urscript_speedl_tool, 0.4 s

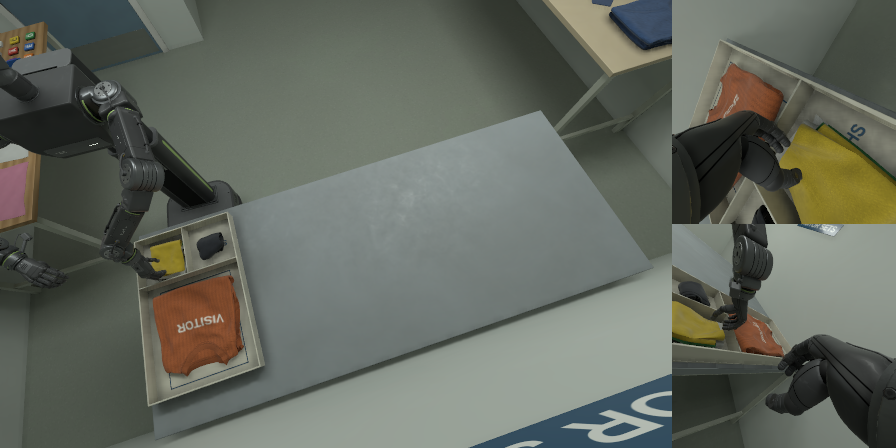R -1038 995 203, 33 93 -18, 82 -38 -44, 34, tips 12 16 105, 18 63 105, 3 63 105, -11 63 102, -23 65 92. L -773 1112 257, 17 91 37, -18 -34 92, 31, tips 13 -17 104, 18 -61 105, 4 -61 105, -10 -61 103, -24 -63 91. Base. Camera 1187, -6 93 35, 100 7 0

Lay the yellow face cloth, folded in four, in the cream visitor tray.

speedl(in_tool([0.000, 0.000, 0.000, 0.00, 0.00, 0.00]), a=5) # right
rq_move(147) # right
set_thumb([0.000, 0.000, 0.000]) # right
set_index([0.000, 0.000, 0.000]) # right
set_middle([0.000, 0.000, 0.000]) # right
set_ring([0.000, 0.000, 0.000]) # right
set_little([0.000, 0.000, 0.000]) # right
speedl(in_tool([-0.039, 0.003, -0.084, 0.43, 0.25, -0.02]), a=5) # left
rq_move(158) # left
set_thumb([0.000, 0.000, 0.000]) # left
set_index([0.000, 0.000, 0.000]) # left
set_middle([0.000, 0.000, 0.000]) # left
set_ring([0.000, 0.000, 0.000]) # left
set_little([0.000, 0.000, 0.000]) # left
set_base([0.000, 0.000, 0.000])
